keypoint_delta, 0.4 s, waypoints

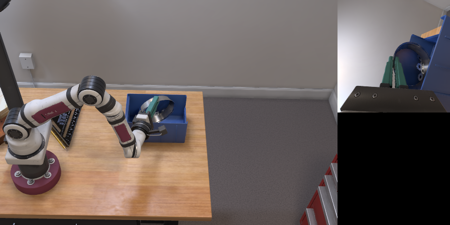R -12 1129 1069, 31 5 95, 19 98 -11, 5. Camera 1316, 2 74 67, 100 -3 0

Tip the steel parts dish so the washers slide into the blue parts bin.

R505516488509468492503460500
